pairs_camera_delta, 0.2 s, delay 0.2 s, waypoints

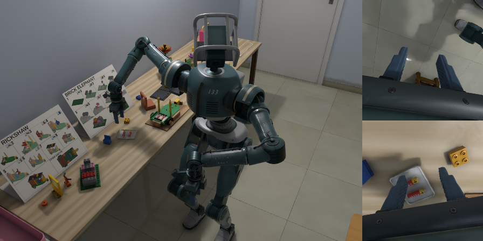R -362 -12 1926, 1 81 58, 32 -55 77, 54. L 61 328 1403, 4 81 58, 39 -55 74, 50. Base. Camera 1194, -2 -81 -59

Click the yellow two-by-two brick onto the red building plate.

R: position x=+23 y=-18 z=+73 rotation rx=-0.2 ry=-9.3 rz=-6.7 | L: position x=+0 y=+0 z=+0 rotation rx=-0.3 ry=+0.1 rz=-0.3 | base forward=+0 left=+0 turn_left=+0.0
